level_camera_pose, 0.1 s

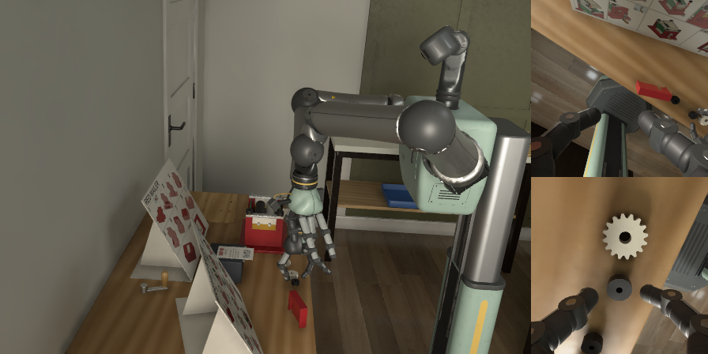R 144 874 1476, 0 100 0, 94 0 34, 37, tips 0 -29 145, 23 102 129, 0 26 146, -23 101 131. L 118 602 1173, 1 100 0, -47 0 88, 34, tips 0 27 145, 23 -103 129, 0 -25 147, -23 -103 129. Base. Camera 909, 2 35 94, 100 -6 0
R536718619500600500594500534037t500500500i500500500m500500500r500500500 L529650543501600500453500588034t500500500i500500500m500500500r500500500 B500500500

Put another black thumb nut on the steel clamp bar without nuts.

R536720619500600500594500534038r500502498 L529650543501600500453500588033t500499500
